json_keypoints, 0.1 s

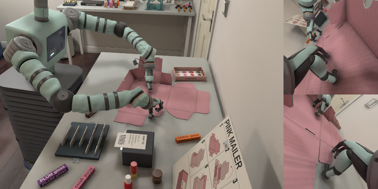R 672 -155 5, 21 8 -97, 50 85 18, 29, tips 13 11 90, 13 67 91, 5 37 62. L 593 51 1, 1 0 -100, -33 95 0, 28, tips 13 -11 91, 13 -68 91, 5 -37 62. Base. Camera 771 -1044 726, -16 81 -56, 98 20 1
{"right": {"points": [646.7, -164.3, 121.7, 659.9, -175.6, 0.5, 684.3, -134.5, 9.1], "thumb": [13.0, 11.0, 90.5], "index": [13.3, 67.3, 91.3], "middle": [5.5, 37.1, 62.4]}, "left": {"points": [592.6, 51.0, 120.7, 585.5, 73.6, 0.6, 601.3, 27.7, 0.9], "thumb": [12.7, -11.1, 90.5], "index": [12.9, -67.7, 91.1], "middle": [4.8, -36.8, 62.4]}, "base": [0.0, 0.0, 0.000]}

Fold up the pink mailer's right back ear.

{"right": {"points": [649.1, -160.3, 118.0, 662.1, -171.8, -3.2, 686.7, -130.5, 5.3], "thumb": [13.1, 10.6, 90.4], "index": [13.5, 67.8, 91.0], "middle": [5.5, 37.2, 62.4]}, "left": {"points": [594.0, 51.1, 105.8, 585.4, 75.2, -14.3, 602.1, 26.6, -14.2], "thumb": [12.8, -10.2, 90.4], "index": [10.9, -71.7, 94.1]}, "base": [0.0, -0.1, 0.000]}
